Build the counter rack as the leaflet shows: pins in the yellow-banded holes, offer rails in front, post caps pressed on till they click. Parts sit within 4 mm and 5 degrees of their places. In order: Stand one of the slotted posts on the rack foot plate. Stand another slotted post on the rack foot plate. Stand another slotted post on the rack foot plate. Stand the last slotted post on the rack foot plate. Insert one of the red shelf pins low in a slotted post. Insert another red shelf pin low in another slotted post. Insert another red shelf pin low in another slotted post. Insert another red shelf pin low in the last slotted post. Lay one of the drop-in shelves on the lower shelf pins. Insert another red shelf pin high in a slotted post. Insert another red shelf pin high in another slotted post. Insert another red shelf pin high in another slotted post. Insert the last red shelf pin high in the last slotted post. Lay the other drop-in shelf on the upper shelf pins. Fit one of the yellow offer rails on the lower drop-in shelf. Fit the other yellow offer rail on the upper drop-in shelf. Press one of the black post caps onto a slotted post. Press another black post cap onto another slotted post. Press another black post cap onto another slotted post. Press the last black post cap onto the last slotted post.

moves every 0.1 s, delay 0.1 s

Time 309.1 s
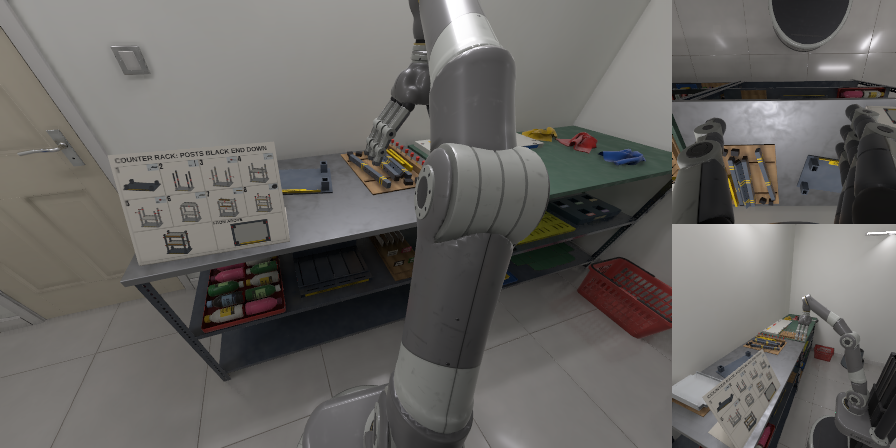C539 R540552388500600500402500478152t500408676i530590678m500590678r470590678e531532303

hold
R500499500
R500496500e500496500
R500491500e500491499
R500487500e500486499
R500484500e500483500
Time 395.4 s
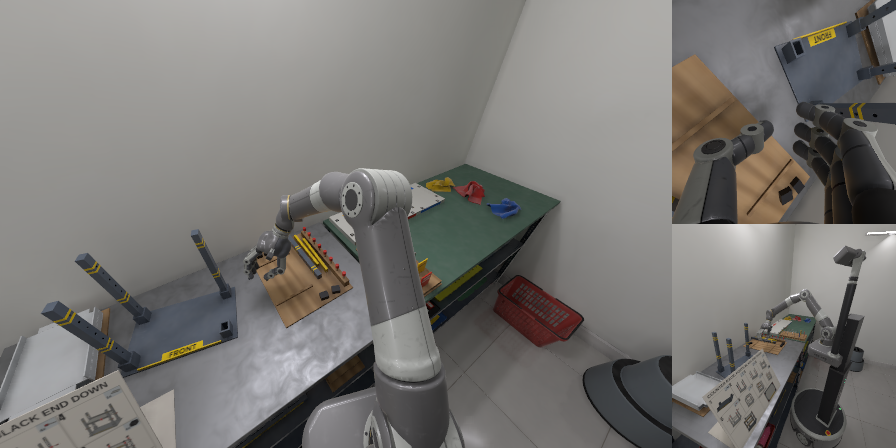C539 R429665387455586475411456511027t500474676i530524678m500524678r470525678e512555336

R528507543515481488500
R529509542515481489500
R529512541516482490500
R529513540516482491500
R528516538516482491500
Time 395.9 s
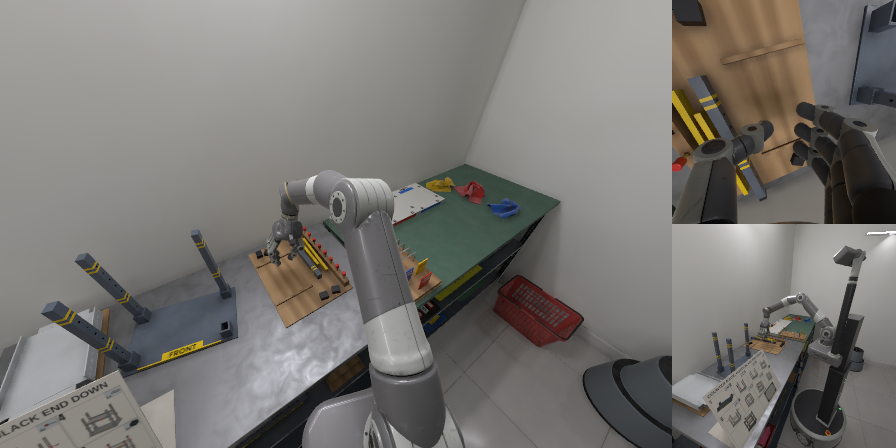C539 R445669410480597489407478470027t500474676i530524678m500524678r470525678e507562341

R526518536515483491500
R519520526511488493500
R511519516507493496500
R505511507504496498500
R502504502
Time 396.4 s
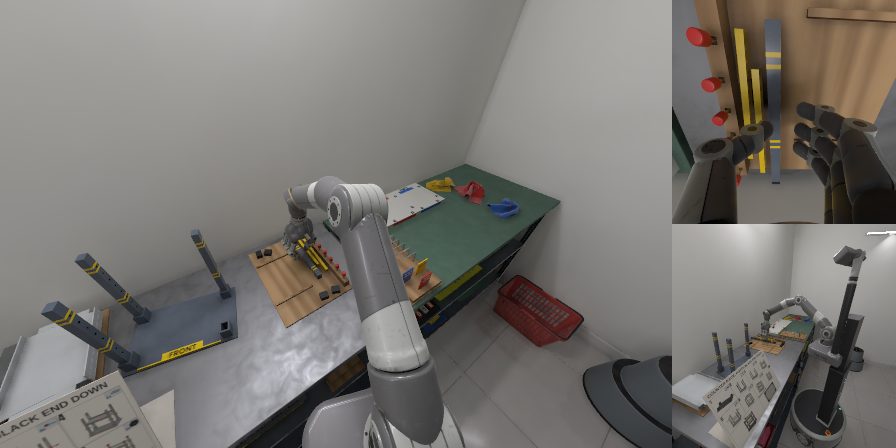C539 R457679427493600507417498445027t500474676i530524678m500524678r470525678e506567345

hold
hold
R500508501
R501516501501500500500
R501518501
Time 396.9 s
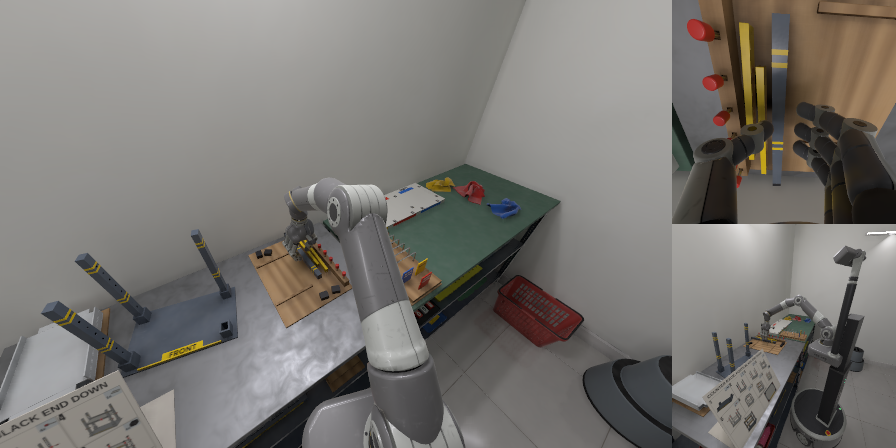C539 R458681427494599508418500443027t500474676i530524678m500524678r470525678e505567345

R500515500
R496509498
R492503495
R489501492
R490501493
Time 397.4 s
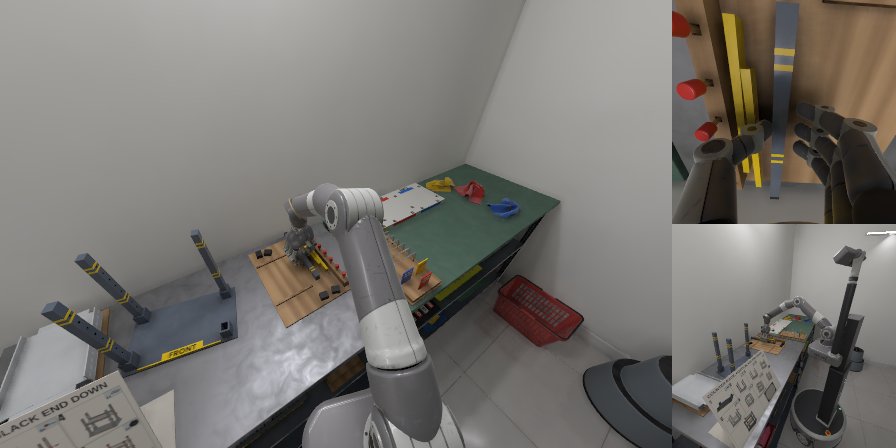C539 R457688427494599509418500443028t500473676i530524678m500524678r470525678e504570346

R494501496
R499500499
R503498501
R504498502
R503502502
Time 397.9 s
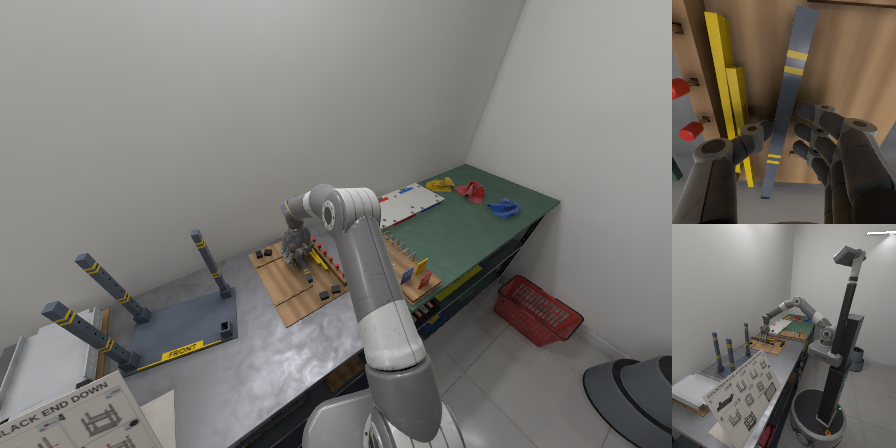C539 R454688425494599509418500443028t500473676i530524678m500524678r470525678e503569346

R501507501
R500509500
R500508500
R500505500
hold
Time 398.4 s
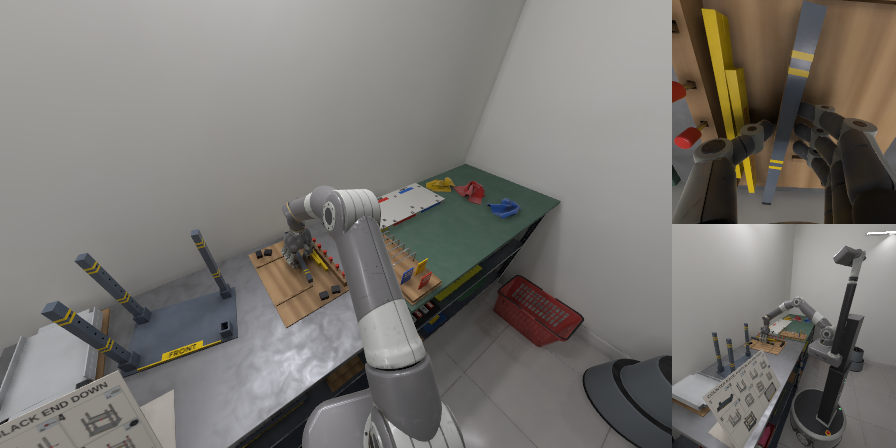C539 R455691425494599509418500443028t500473676i530524678m500524678r470525678e503571347

hold
Rt500504500i500497500m500495500r500496500
Rt500505500i500496500r500495500
Rt500505500m500495500r500495500
Rt500505500i500501500m500495500r500495500
Rt500499500i500501500m500495500r500495500
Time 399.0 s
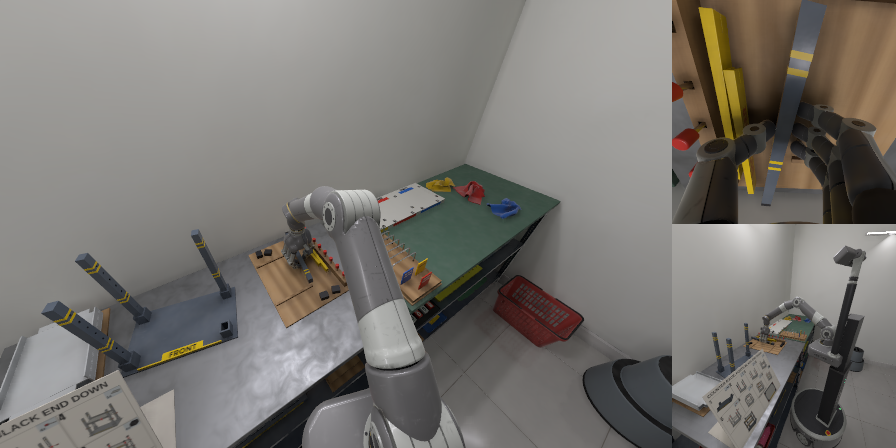C539 R455691425494599509418500443020t500477676i530523678m500520678r470521678e503571347

Rt500499500m500499500r500495500
Rr500495500
Rr500495500
Rr500495500
Rt500505499i500499500m500497499r500498499
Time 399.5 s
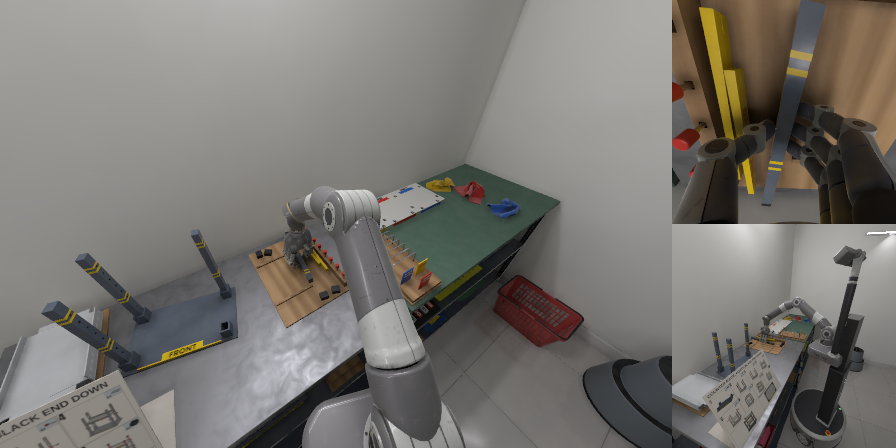C539 R455691425494599509418500443019t500476676i530523678m500519679r470514679e503571347

Rt500513495i500495498m500492497r500495497
Rt500521492i500491498m500489496r500491496
Rt500522490i500489497m500488495r500489495
Rt500520491m500487495r500488495
hold
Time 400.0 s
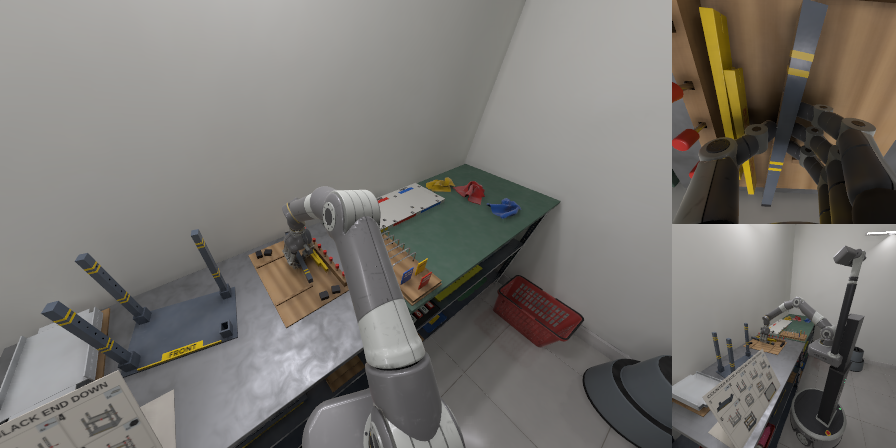C539 R455691425494599509418500443014t500480675i530522677m500517678r470513678e503571347

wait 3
R501499500
R501494500
R500488500
R499485500
R500485500
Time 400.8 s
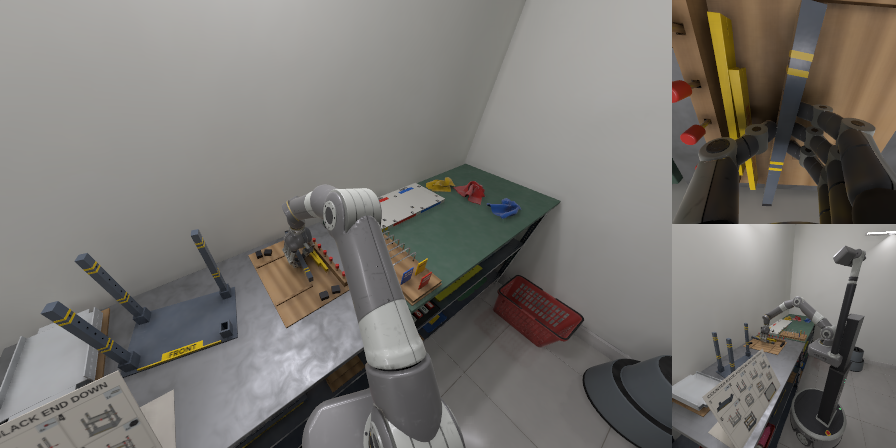C539 R455688425494599509418500443014t500480675i530521677m500517678r470513678e503570346

R500491500
R500497500
hold
hold
R499490495502497498500
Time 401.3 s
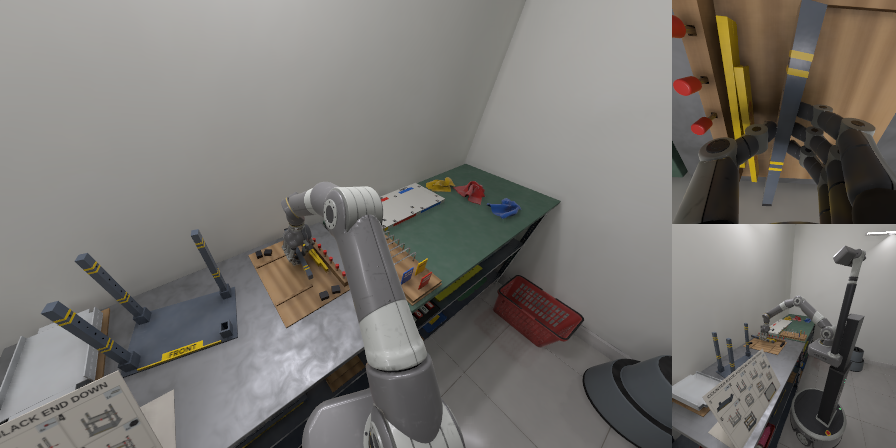C539 R455685425494599509418500443014t500480675i530521677m500517678r470513678e504568345

R496481490503494494500
R493479484504490491500
R492484481504488489500
R493487481505487487500
R492488480505487487500
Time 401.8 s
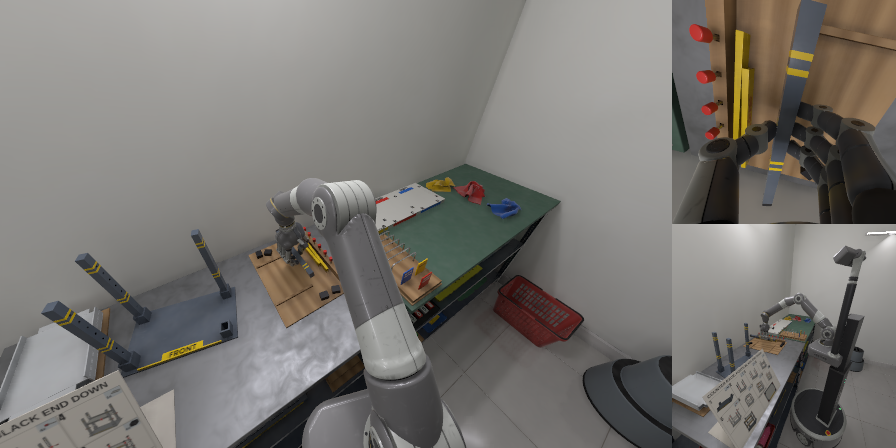C539 R453677418506599515429515431014t500480675i530521677m500517678r470513678e498562338

R492490479505487487500
R492492480505486487500
R493492481505486487500
R492492480505487486500e478493477
R493491480505487487500e479493477
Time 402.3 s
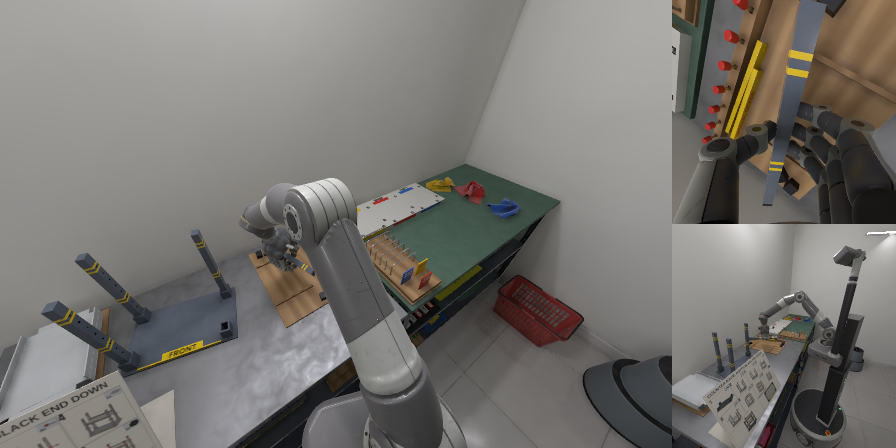C539 R449673408524593528455536418014t500480675i530521677m500517678r470513678e488555327

R492491481504486487500
R493490482504486487500
R493490482504487487500
R493489482504487487500
R493489484504487487500
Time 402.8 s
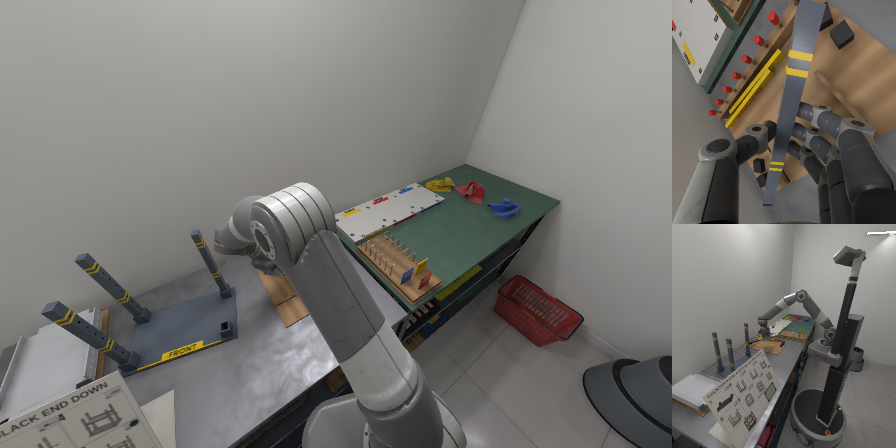C539 R445667398537583543488550414014t500480675i530521677m500517678r470514678e479552316

R493488485503486487500
R494488485503486487500
R494488485503487487500
R494487485503487487500
R493486485503486487500
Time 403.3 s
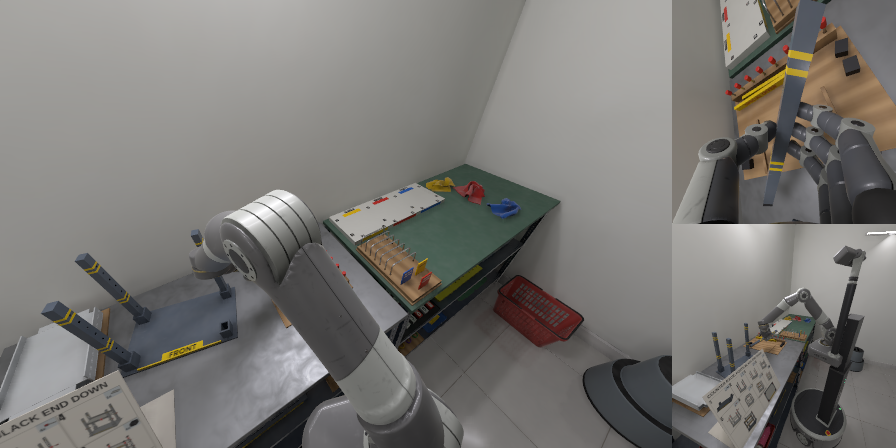C539 R441661390542570558524553419014t500480675i530521677m500517678r470514678e474549306

R492485483503486487500
R491484481504487487500
R490484481504487488500
R489483479505487488500
R489482478505487488500
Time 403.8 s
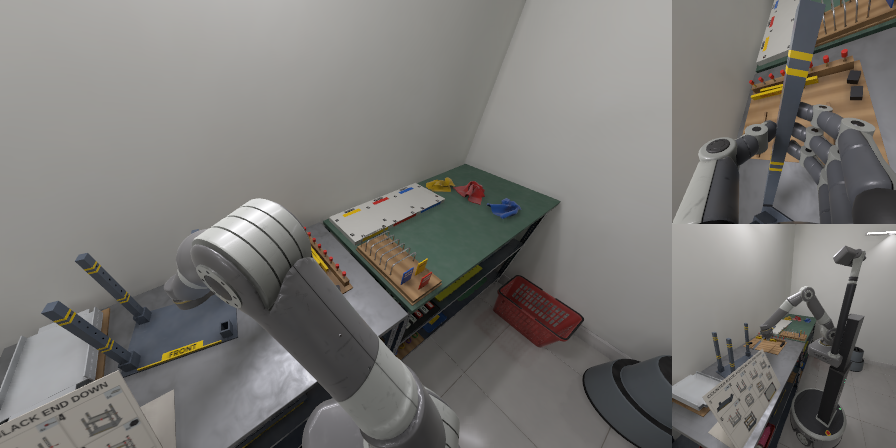C539 R437652381540556573556548433014t500480675i530521677m500517678r470514678e472546296

R487480475506487488500
R485479474506487488500
R484481473506487488500
R484482474507487488500
R484483475507487489500t500519493r500487495
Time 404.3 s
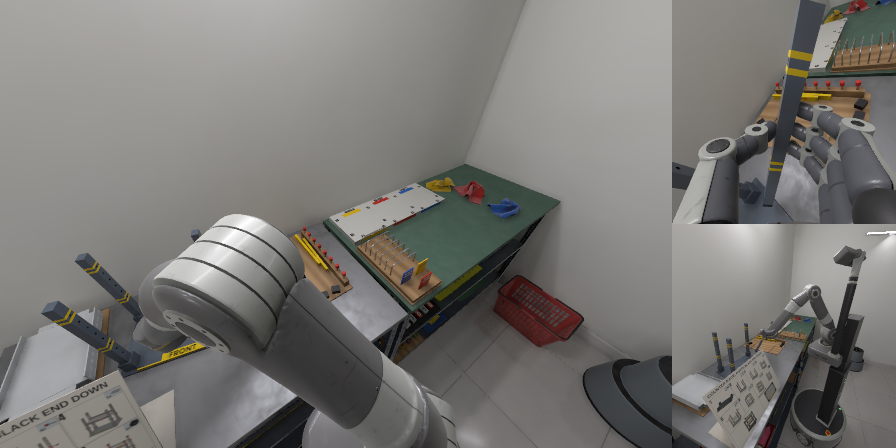C539 R428641367530539587581538455014t500480675i530521677m500517678r470514678e472543284

R483485475506486489500
R483486476506486489500
R482487477506486489500
R482489478506486489500
R482491479506485489500
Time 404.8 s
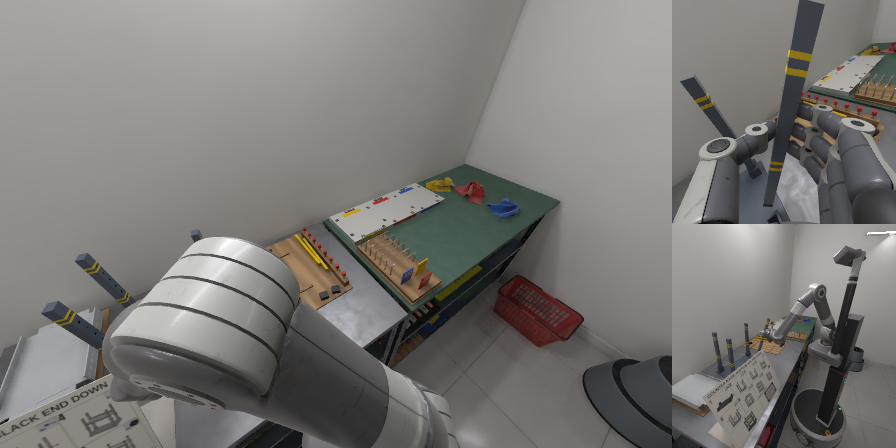C539 R418633354511524596596522483014t500479676i530521677m500517678r470513678e473541274

R482492480506485490500
R482492480505485490500
R481493480505485490500
R482494481505485490500
R482497481505486490500
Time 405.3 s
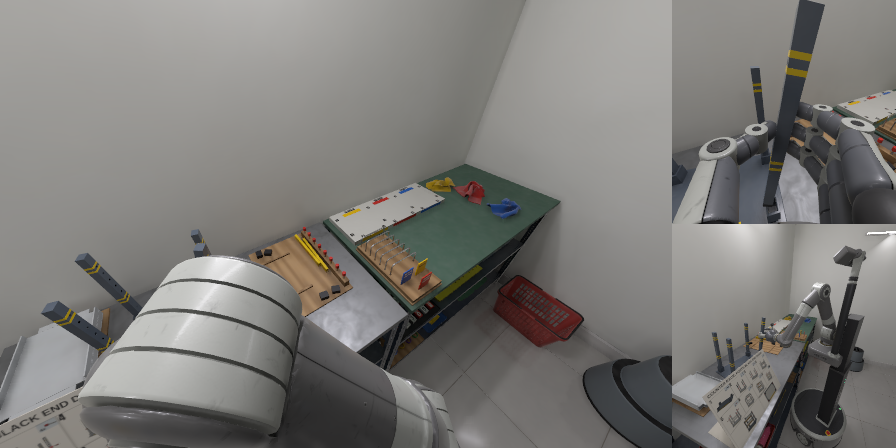C539 R407628343487514598599503513014t500479676i530521677m500517678r470513678e474539268

R483500482505486490500
R486505486504489492500
R491510490502492495500
R495508495501496497500
hold
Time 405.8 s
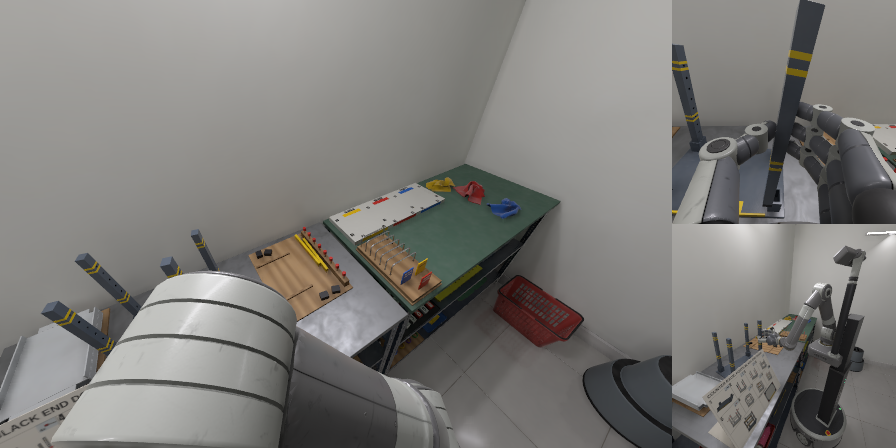C539 R399631335469511594594487532014t500479676i530521677m500517678r470513678e474540265

hold
hold
hold
R505501511500498501500
R509504520
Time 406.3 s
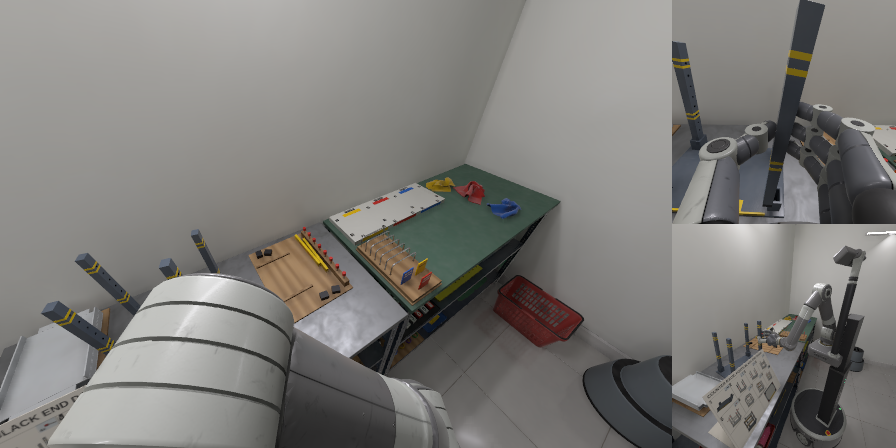C539 R399631336468511594593486533014t500479676i530521677m500517678r470513678e474540265

R510508520500498501500
R506512513
R503513506
R501512502
R501511500
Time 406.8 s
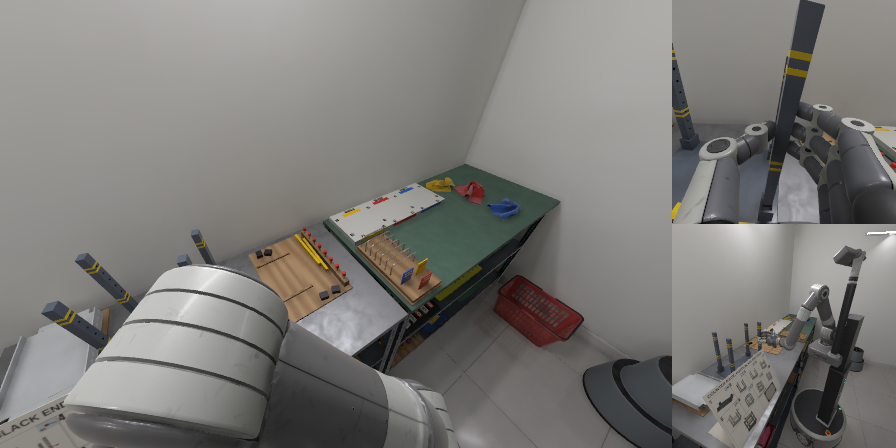C539 R402637343466511593593487535014t500479676i530521677m500517678r470513678e471542268

R500509499
R500506499
hold
hold
hold
R500507500
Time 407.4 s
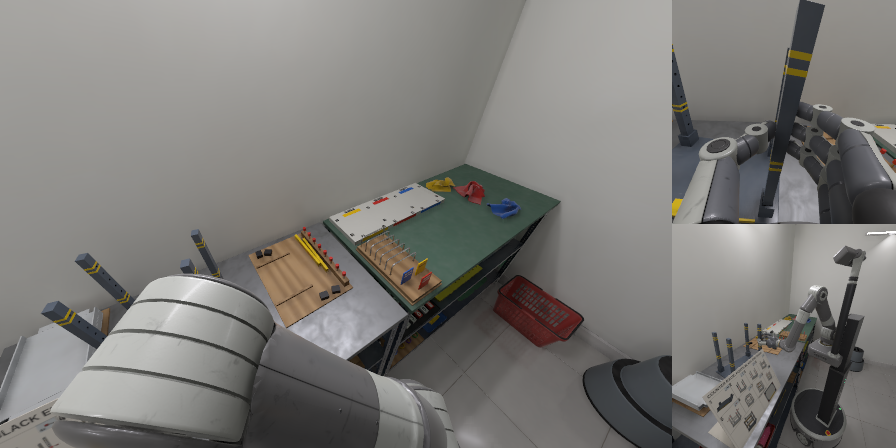C539 R402640343466511593593487535014t500479676i530521677m500517678r470513678e468544268

R500515500
R500517500
R500514500
R501508500
hold
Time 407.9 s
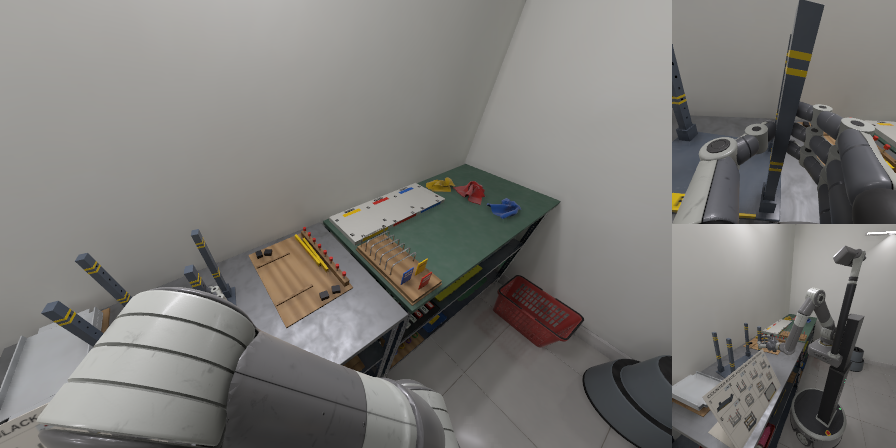C539 R402647343466511593593487535014t500479676i530521677m500517678r470513678e463548267

hold
R500500500
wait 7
Rt500514495i500493498m500491497r500491497
Rt500504498i500498499m500497499r500497499
Rt500499500i500501500m500501500r500501500
Rt500498500i500502500m500502500r500502500
Rt500497500i500504500m500504500r500504500
Rt500496500i500505500m500505500r500505500
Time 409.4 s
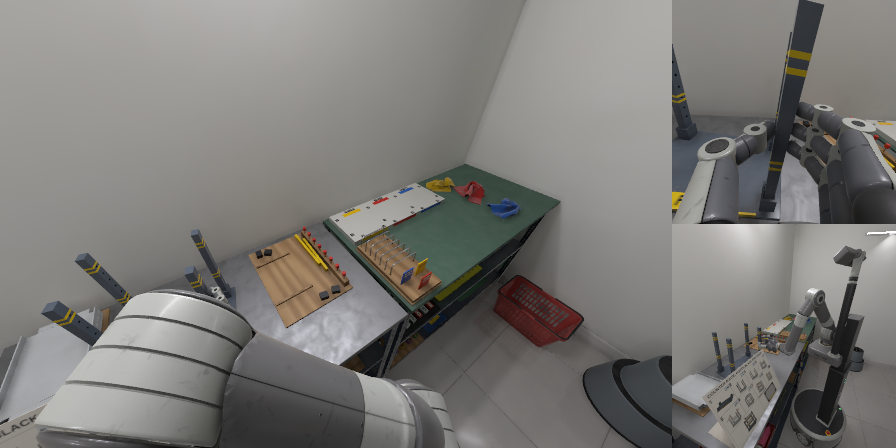C539 R402647343466511593593487535018t500477676i530523677m500519678r470515678e462549267

Rt500495500i500505500m500506500r500510500
Rt500497500i500502501
Ri500499501
hold
Ri500498500
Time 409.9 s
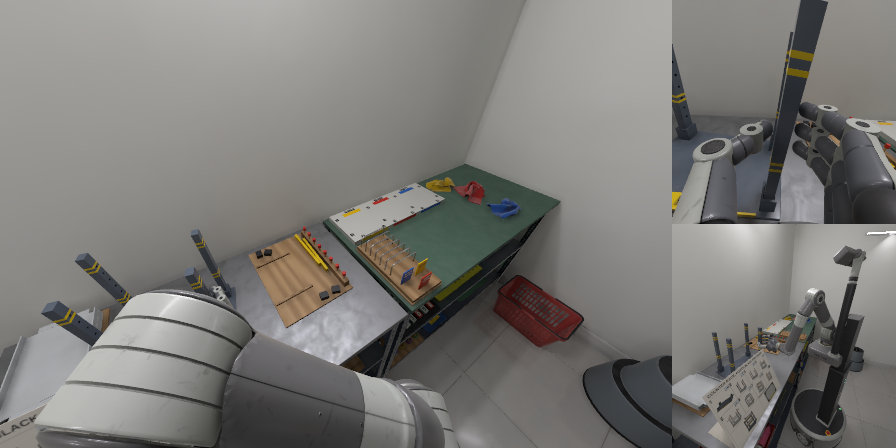C539 R402647343466511593593487535029t500473676i530527678m500525678r470525678e462549267

hold
R501499498
R503499492
R506499485
R507499483
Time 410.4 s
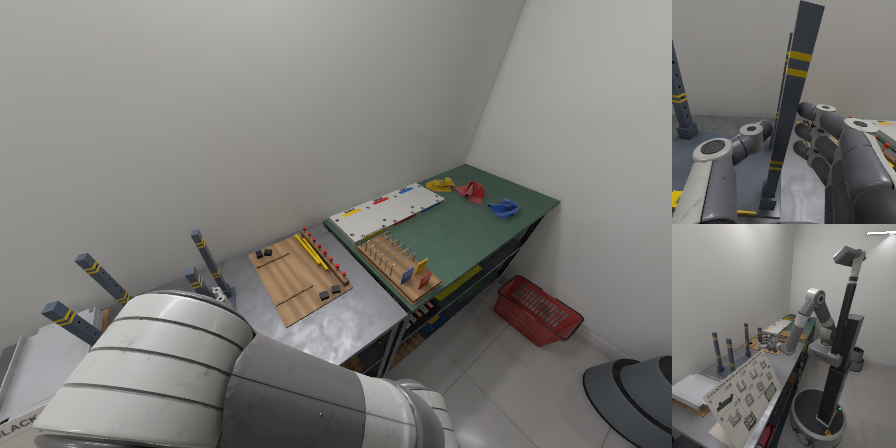C539 R403647341466511593593487535030t500473676i530526678m500525678r470526678e463548267

R506498486
R503499492
hold
hold
hold
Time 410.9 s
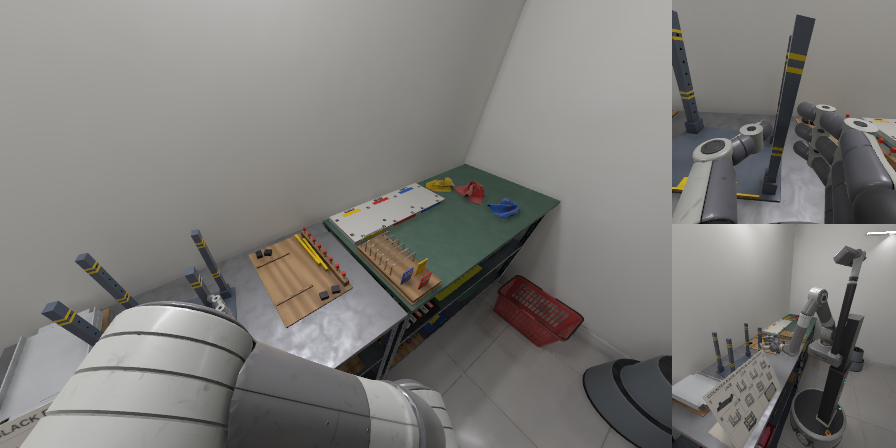C539 R405647336466511593593487535030t500473676i530526678m500525678r470526678e464547264

Rt500499500i500501500m500501500r500501500
Rt500489504i500517504m500511503r500518504
Rt500468507i500546504m500533506r500546504
Rt500447503i500576491m500550503r500576491
Rt500446496i500577477m500548497r500577477
Ri500553476m500535494r500553476
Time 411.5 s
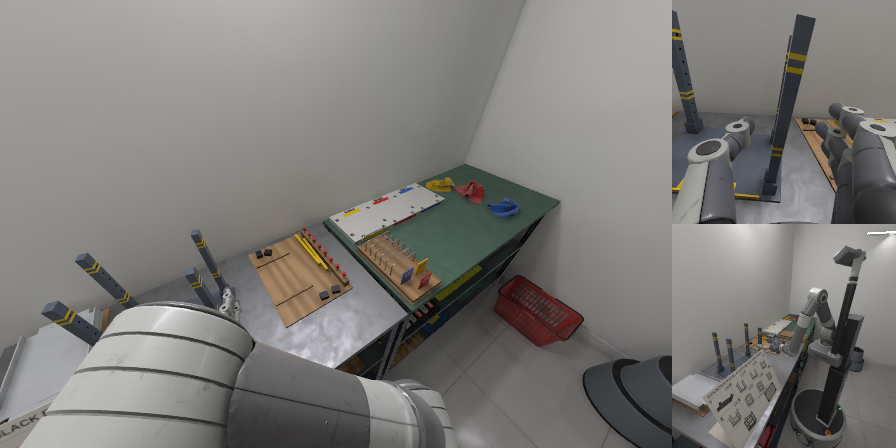C539 R405647336466511593593487535105t500437683i530584680m500565684r470584680e464547264

Ri500523486
Rt500491497i500511492r500510492
Rr500505496
R503500499t500502499m500496499
R512503496499502501500t500511500i500501499m500489500
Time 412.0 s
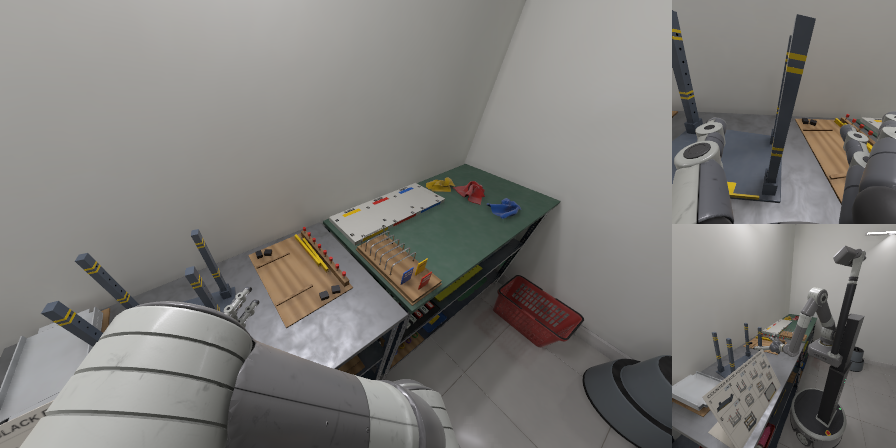C539 R405647336466511593593487535152t500408676i530624657m500590679r470625657e464547264

R523507494497504501500t500511499m500489499
R534514499496506501500t500510499m500490499
R542519507496509501500t500508499m500490499
R544521513495511501500t500507500m500488500
R543521516495511501500t500507500m500488500
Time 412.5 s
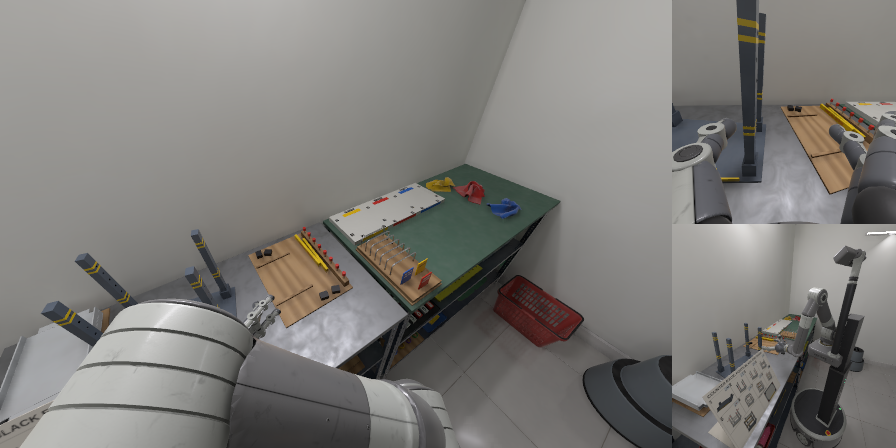C539 R422654336476516596596491525125t500423676i530623659m500572678r470625657e464547264

R543520519495512501500t500507500m500487500
R541519523495514501500t500507500m500488500
R539517527495515500500t500508500m500488500e497504525
R538515530494516499500t500508500m500488500
R537512533494517499500t500509500m500488500
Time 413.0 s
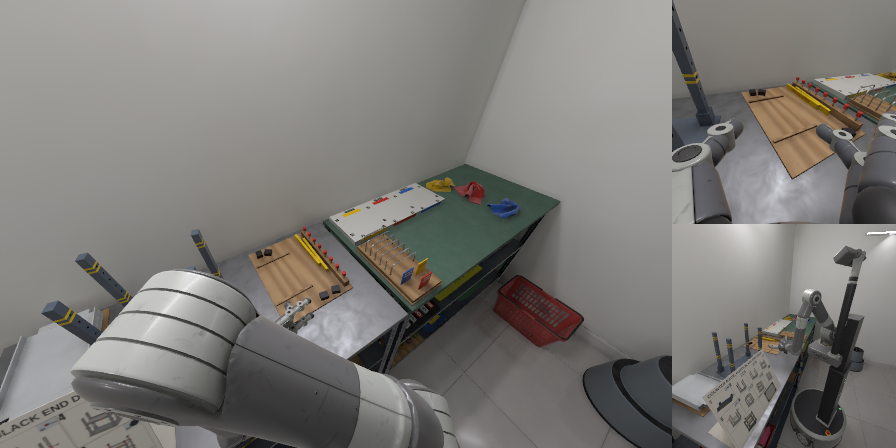C539 R445664348500524597600494501097t500433676i530623659m500553678r470625657e461550273

R535510534494517500500t500509500m500488500
R536509535494517501500t500510500m500488500
R537507535493516501500t500510500m500488500
R538504534493515502500t500510500m500488500
R538502534492515503500t500511500m500488500
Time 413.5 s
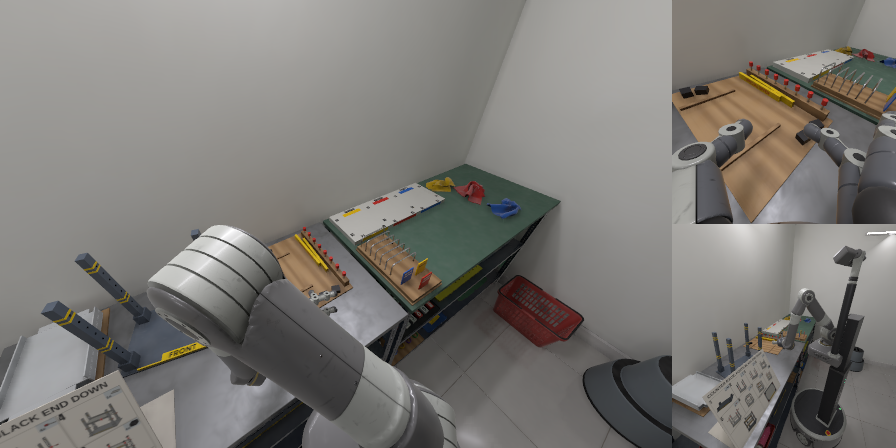C539 R466670367529535589595494471066t500446676i530623659m500536678r470625657e464550288

R539501534492514504500t500511500m500489500
R540499534492512506500t500512500m500495500
R539498532492511507500t500512500m500496500
R539497531492510507500t500512500
R537497530492508507500t500513500
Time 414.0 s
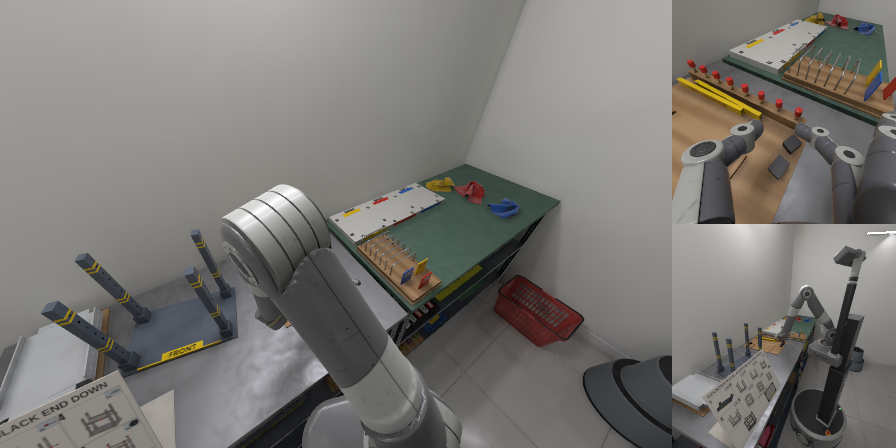C539 R488670385545551573586497449039t500462676i530623659m500524678r470625657e477545301

R534500527493507507500t500505500
R526506520495505506500t500506498i500500499m500490497r500498502
R515511512497503504500t500505500i500502498m500499500r500499500
R506508505t500506499i500502498m500495499r500499500
Rt500511497i500499500m500489496r500497502
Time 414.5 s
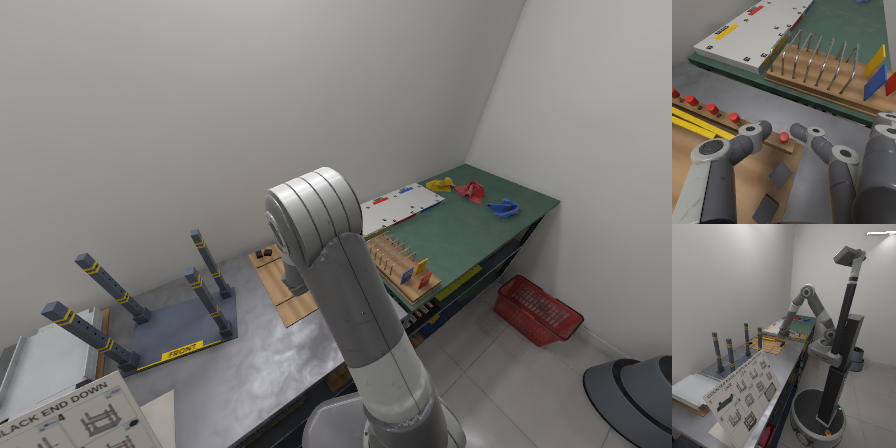C539 R502673396547562563581500441023t500473676i530621661m500519677r470622659e488543309

Rt500501500i500504497m500501500r500504497
Rt500500501m500507502r500503497
R499502500t500497502i500508493m500510503r500503497
R499508499i500505496r500505496
R499513499r500503497
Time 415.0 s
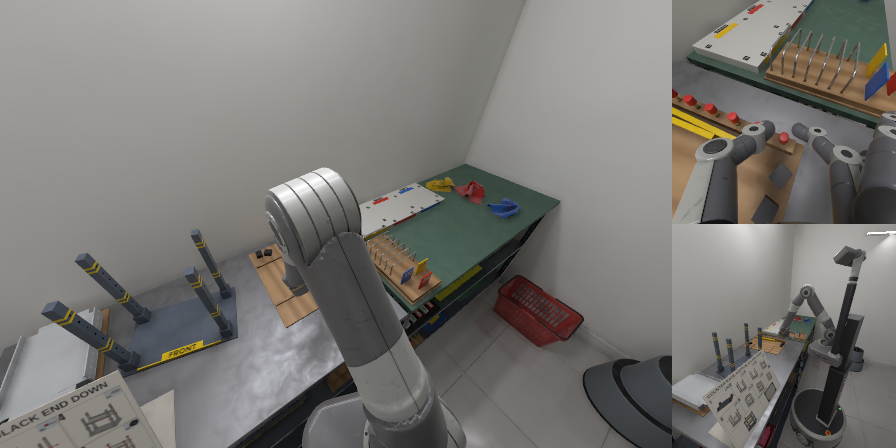C539 R502674396546562564581500441023t500476676i530624658m500521678r470617664e488543310

R500513499500499499500
R500512499r500505496
R500511499r500504497
R500509500
R500505500r500505496
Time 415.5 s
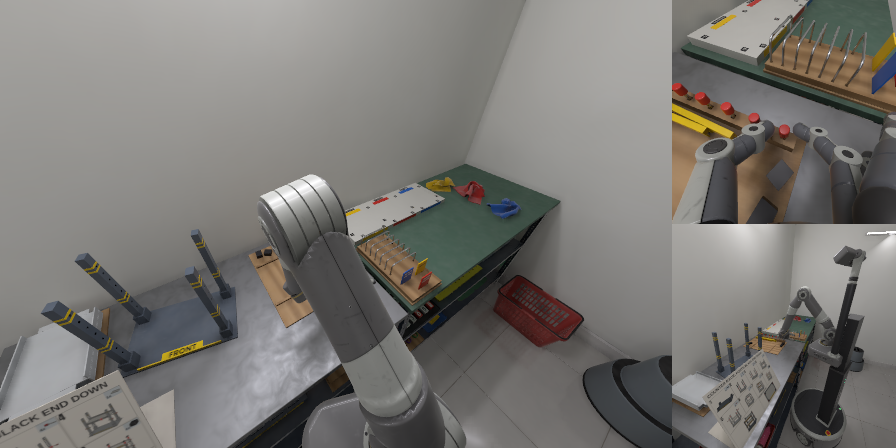C539 R502681396546561564581499442024t500475676i530625657m500522678r470620661e483548313

Rr500504496
hold
Rt500506500m500496500
hold
Rt500506500m500496500
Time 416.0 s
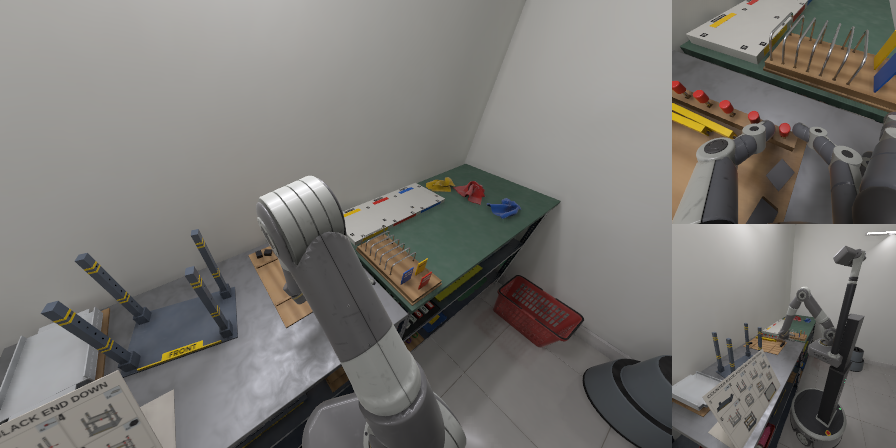C539 R502682396546561564581500442020t500477676i530625657m500521678r470621661e483548314

Rt500506500m500495500
Rt500506500
Rt500501500m500499500
Rt500508496i500496503m500487494r500502498
Rt500516492i500493506m500475488r500499501
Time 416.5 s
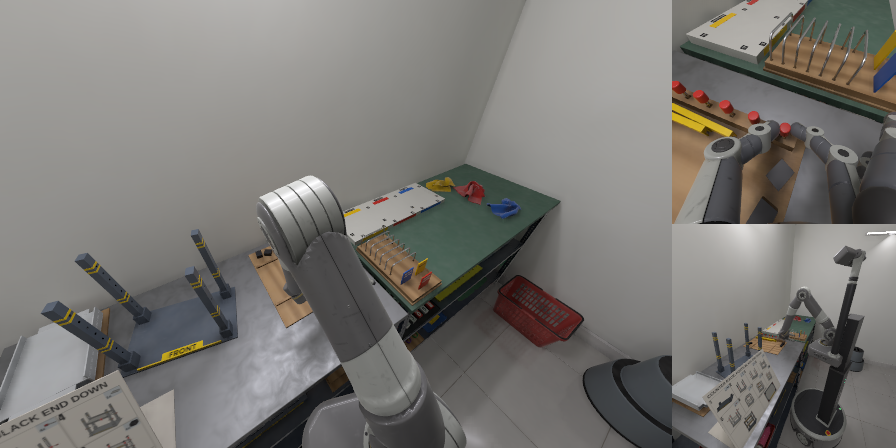C539 R502681396546561564581500442012t500482677i530625657m500518679r470620661e483548314

Rt500521489i500493506m500468483r500495504
Rt500520490i500492506m500469484r500493505
Ri500492506r500493506
Rt500519491i500492506r500492505
Ri500492505r500493505
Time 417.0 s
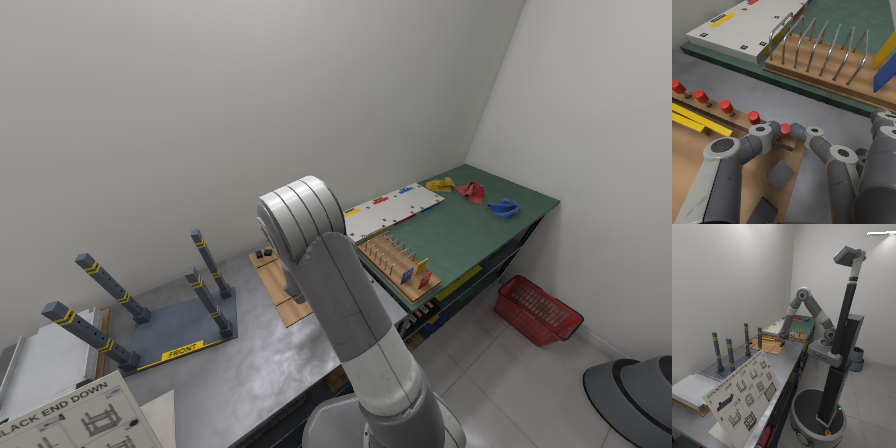C539 R502682396546561564581500442009t500484675i530613666m500517677r470613667e483548314

Ri500492505r500497502
R500498500i500492505r500502499
R500490500i500492505
R500483500
R500481500
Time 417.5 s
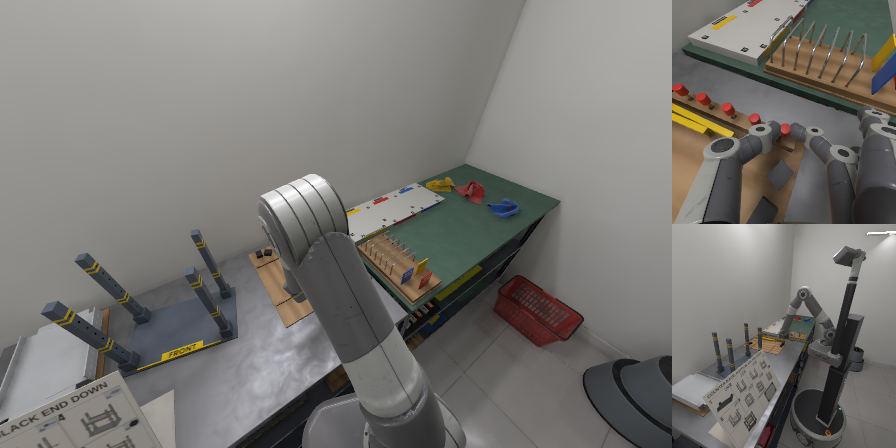C539 R502679395546561564581499442009t500484675i530602674m500517677r470607671e484547313

R500483500
R500490500
hold
hold
R499499500500500501500
